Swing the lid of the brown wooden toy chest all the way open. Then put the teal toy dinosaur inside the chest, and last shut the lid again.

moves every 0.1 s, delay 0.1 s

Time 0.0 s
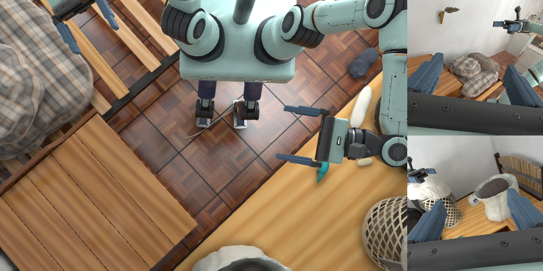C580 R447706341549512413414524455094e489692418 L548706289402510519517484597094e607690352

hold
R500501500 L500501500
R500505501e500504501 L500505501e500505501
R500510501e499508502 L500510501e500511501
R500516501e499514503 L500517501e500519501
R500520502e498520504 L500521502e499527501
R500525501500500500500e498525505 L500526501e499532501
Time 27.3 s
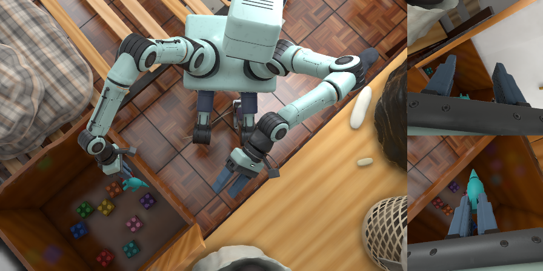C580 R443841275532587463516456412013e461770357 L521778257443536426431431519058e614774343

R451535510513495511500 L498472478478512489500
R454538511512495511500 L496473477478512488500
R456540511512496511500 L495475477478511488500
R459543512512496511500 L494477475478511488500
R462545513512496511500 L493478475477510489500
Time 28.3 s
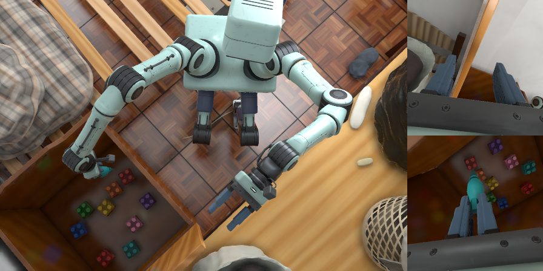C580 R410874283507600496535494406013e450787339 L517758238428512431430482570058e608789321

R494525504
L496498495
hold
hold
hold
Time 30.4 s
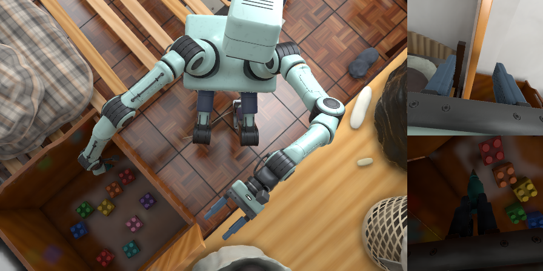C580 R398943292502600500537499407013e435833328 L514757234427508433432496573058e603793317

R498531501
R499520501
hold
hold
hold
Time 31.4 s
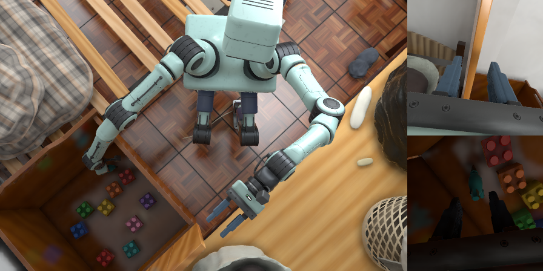C580 R397958293500600499537499407053e435845329 L514757234426508433433496574038e603793316

R500500500
hold
R500497500
R501485499
R502470498
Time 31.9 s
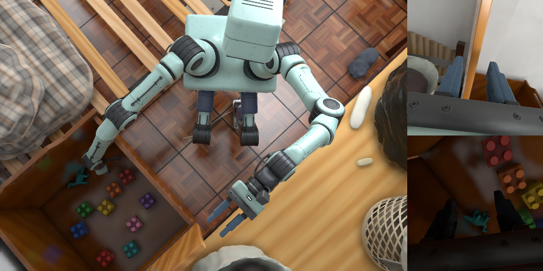C580 R397957293501600499537499407057e435845329 L514757234426508433433496574038e603793316

R504452497e499452501
R507439495
R509431493501500499500
R511427492 L500500499
R512426492 L495500494
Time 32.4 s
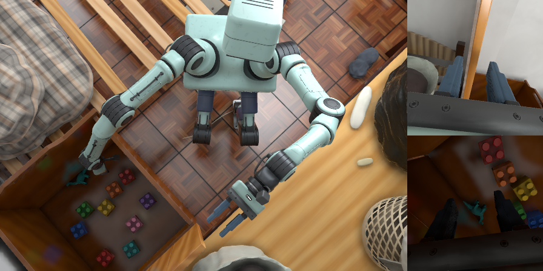C580 R398940292500600499537499407057e435828329 L514757234426508433433496574038e603793316

R512426492501501499500 L489500489
R513426492 L483500483
R513426491501501498500 L480500480
R513425491 L479500480
R512426491 L479500482
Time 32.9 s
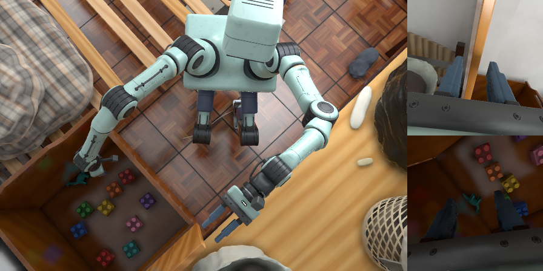C580 R403912288502600500536499407057e441806331 L510757230426508433433496574038e597794314

R511430493 L481500486
R510438494 L483500491
R507456496 L489500495
hold
R501490499
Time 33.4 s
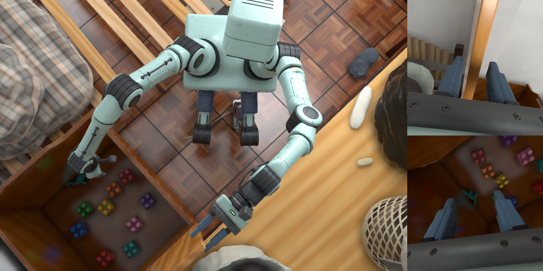C580 R407886285503600500536499407057e448792336 L503756225426508433433496574038e586795311

hold
hold
hold
R498484502498500501500 L493500507499500499500
R495467505495499502500 L486500514497500498500
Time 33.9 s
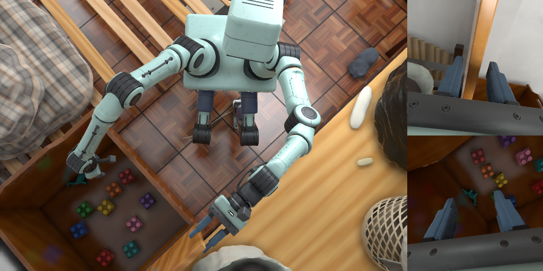C580 R407884285503600500536499407057e448791336 L502757225426508433433496574038e585795311

R489451511490498504500 L479500522495500497500
R484445518486498505500 L476500527494500496500
R477445524483498506500 L466502538492501494500
R471447529481498506500 L459504545490501492500
R466450531480498506500 L455507549488501491500
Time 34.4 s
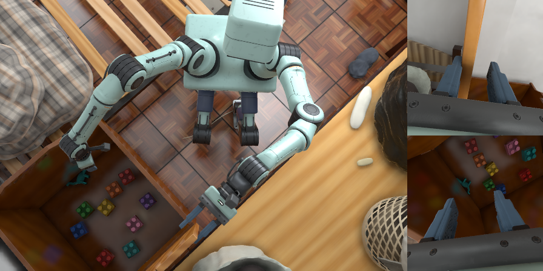C580 R403868289498599488538489408057e451780347 L497757230427507432432503573040e587793313

R463453533479498506500 L451511553487502490500e497484514
R459455533478499506500 L449515555486502490500e493487511
R457457533478499506500 L448518556485502490500e489491508
R455457531478499507500 L449522555485502490500e486494504
R453458530478500506500 L450525554485502489500e482498501
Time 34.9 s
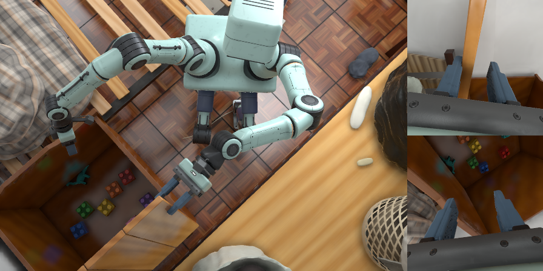C580 R389850301491592461542468415057e456771360 L480760248428504431434524571040e586787317

R452457527479500506500 L451529553486502489500
R451459524480501505500 L452532552486502489500
R456463519482502504500 L453535550486503489500
R463469514485502503500 L454538549486503489500
R475479509490502502500 L456540547486503489500
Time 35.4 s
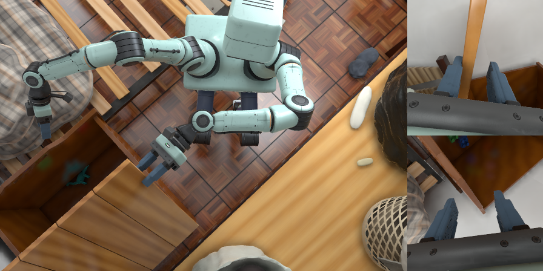C580 R370833313484576437544448427057e452773362 L462772269427500432440547564039e578787317

L457543546486503489500
L460546544487505488500
L462549543488506487500
R500500500499500500500 L464551541489508485500
L466554540490509484500
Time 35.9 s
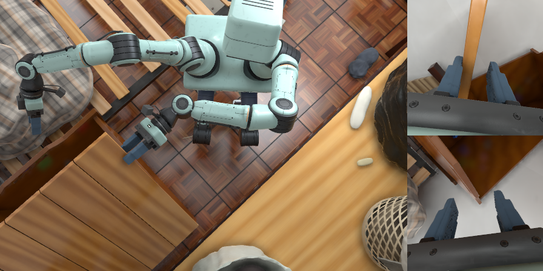C580 R365829314482571432544444430057e449775363 L448786284424499435449564557039e567790316

L468556538491510482500
L470558536492510481500
L473559533493510481500
L475560531493510480500
L478561528493509480500e477512501
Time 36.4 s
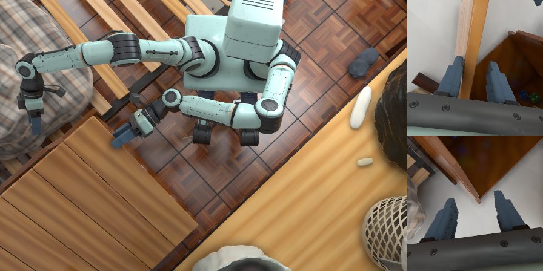C580 R366829314482571432544444430057e449774363 L436806298418509444472580553038e558794316

L480562526494509480500
L482563524493508480500
L484564522493507481500
L486566519492506481500
L487567517492505482500
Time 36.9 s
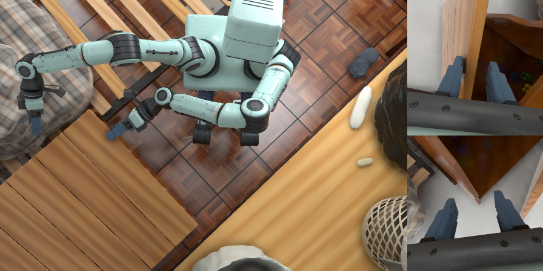C580 R366829314482571432544444430057e449774363 L428833309417527452503589545038e548798317

L489568514491504484500
L491568512489504485500
L494565509489503487500
L496560506489503489500
L497552504491502491500
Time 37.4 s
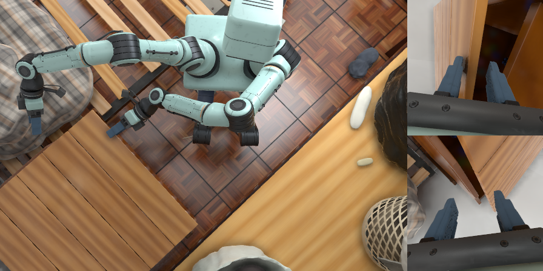C580 R366829314482571432544444430057e449774363 L424858314421538452524592533038e537806320

L498546503492501492500
L499538502493501494500
L500532501494500495500
L501525500495500496500
L501519500
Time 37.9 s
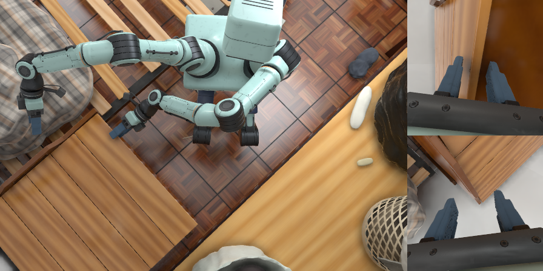C580 R366829314482571432544444430057e449774363 L424873314423540449532592523038e530814321

L500506500
L500499500502500499500e503499498
L500497500e504499497
Le503499498
hold
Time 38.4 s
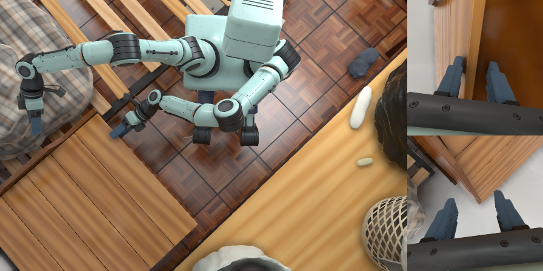C580 R366829314482571432544444430057e449774363 L423875314424539448533592522038e529816321

hold
hold
hold
L508498507500500500540
L516495515500500500540
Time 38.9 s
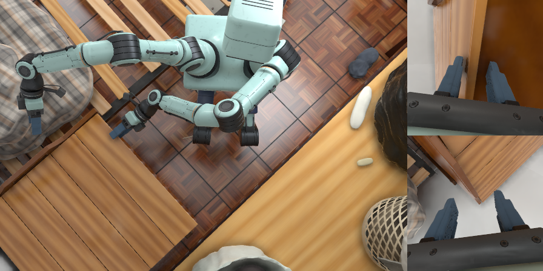C580 R366829314482571432544444430057e449775363 L424874314424540449533592522038e530816321

L525488524500501500540
L531482526501501500518
L535483515504505498500
L537487501506508497500
L532488495507507496500
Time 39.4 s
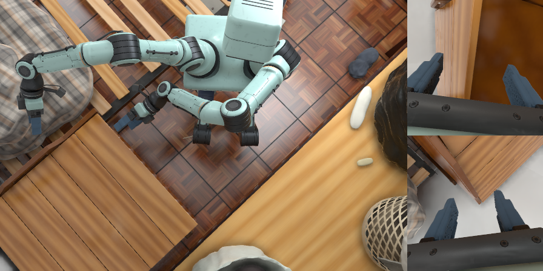C580 R366829314482571432544444430057e449775363 L432870322423541450534591523094e535809320

L524487497505504496500
L514489501
hold
hold
hold
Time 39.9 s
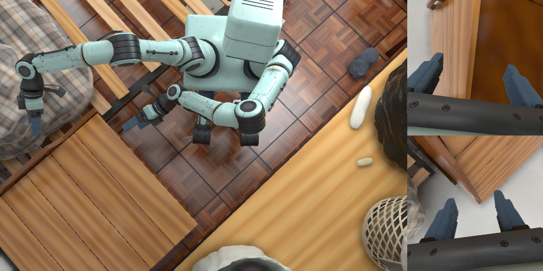C580 R366829314482571432544444430057e449775363 L441866321423547457539588526094e545802317

hold
hold
hold
hold
hold
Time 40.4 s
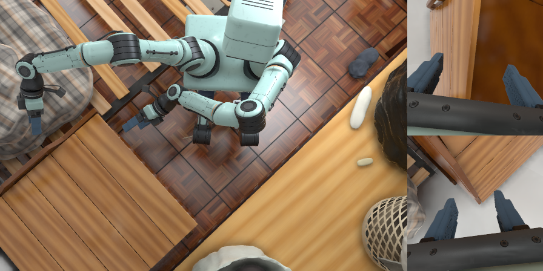C580 R366829314482571432544444430057e449775363 L441866321423547457539588526094e545801317

hold
hold
hold
hold
hold
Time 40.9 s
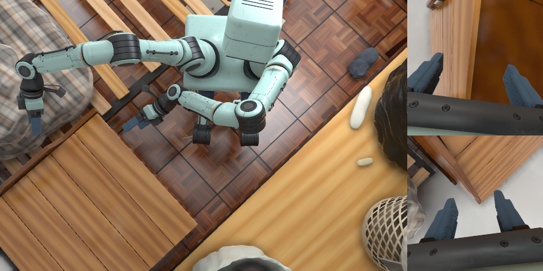C580 R366829314482571432544444430057e449775363 L441866321423547457539588526094e545801317

done
